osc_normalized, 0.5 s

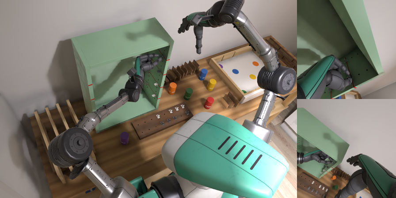R 467 -169 557, 0 0 -100, 100 0 0, 96, tips 15 -12 123, 21 106 124, 4 106 125, -13 107 122, -28 104 102. L 563 -110 399, 6 -100 6, -100 -6 5, 2, tips 15 -35 125, 16 -58 126, 7 -44 68, -9 -42 61, -21 -40 55. Base. Camera -32 327 1126, 47 -34 -81, -46 -88 10

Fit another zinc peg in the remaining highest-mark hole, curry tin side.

[0.000, 0.000, 0.000, 0.000, 0.000, 0.000, -1.00, 0.000, 0.000, 0.000, 0.000, 0.000, 0.000, 0.000, 0.000, 0.000, 0.000, 0.000, 0.000, 0.000, 0.000, 0.000, 0.006, -0.010, -0.002, -0.009, 0.007, -0.009, 1.00, 0.000, 0.000, 0.000, 0.000, 0.000, 0.000, 0.000, 0.000, 0.000, 0.000, 0.000, 0.000, 0.000, 0.000, 0.000, 0.000, 0.000, 0.000]
